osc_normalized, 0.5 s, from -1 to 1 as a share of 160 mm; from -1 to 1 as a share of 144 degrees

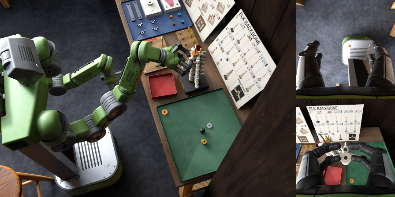R 703 -87 1171, 79 -1 -61, -1 -100 0, 14, tips 18 -18 129, 18 12 128, -18 21 130, -18 -21 130. L 342 184 715, 0 0 -100, 0 -100 0, 126, tips 18 74 147, 18 -74 147, -18 -74 147, -18 74 147. Base. Camera 401 -746 2196, 7 47 -88, 96 -28 -7

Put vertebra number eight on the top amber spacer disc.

[0.390, 0.405, 0.254, 0.000, 0.000, 0.000, 0.78, 0.000, 0.000, 0.000, 0.000, 0.000, 0.000, 0.000, 0.000, 0.000, 0.000, 0.000, 0.000, 0.001, 0.002, -0.001, 0.000, 0.000, 0.000, -1.00, 0.000, 0.000, 0.000, 0.000, 0.000, 0.000, 0.000, 0.000, 0.000, 0.000, 0.000, 0.000, 0.000, 0.000, 0.000]
